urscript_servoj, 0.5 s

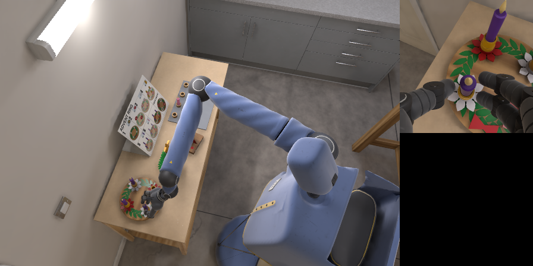R joints 93 5 -112 111 -51 -34 -121, 662 256 120, 42 36 -83, 64 -77 0, 30, tips 0 -27 176, 15 26 178, -15 25 178. Torso joints 819. Base. Camera 244 424 1576, 25 -42 -87, -85 -52 1
servoj([1.6307, 0.0892, -1.9635, 1.9378, -0.8907, -0.6021, -2.1195])
rq_move(205)
set_thumb([0.000, -0.027, 0.176])
set_index([0.015, 0.026, 0.178])
set_middle([-0.015, 0.025, 0.178])
set_torso([0.819])
set_base([0.000, 0.000, 0.0000])

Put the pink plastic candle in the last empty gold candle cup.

servoj([1.6683, 0.1070, -1.9418, 2.0080, -0.9393, -0.5982, -2.0549])
rq_move(202)
set_thumb([0.000, -0.028, 0.176])
set_middle([-0.015, 0.026, 0.178])
set_base([0.000, 0.000, 0.0004])
